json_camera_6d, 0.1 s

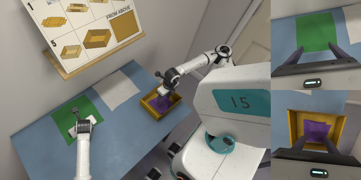R 180 63 1042, -2 54 84, 78 -51 35, 74. L -303 201 925, -33 17 93, 76 -54 37, 115. Base. Camera 969, 2 -54 -84
{"right": {"position": [0.180, 0.063, 1.042], "rotation": [-0.623, -0.668, 0.408, 0.782, -0.515, 0.351], "gripper": 0.074}, "left": {"position": [-0.303, 0.201, 0.925], "rotation": [-0.561, -0.827, -0.044, 0.760, -0.535, 0.368], "gripper": 0.115}, "base": [0.000, 0.000, 0.000]}

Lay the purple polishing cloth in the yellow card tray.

{"right": {"position": [0.180, 0.051, 1.025], "rotation": [-0.623, -0.667, 0.410, 0.782, -0.515, 0.350], "gripper": 0.074}, "left": {"position": [-0.302, 0.201, 0.925], "rotation": [-0.561, -0.827, -0.044, 0.760, -0.535, 0.368], "gripper": 0.115}, "base": [0.000, 0.000, 0.000]}
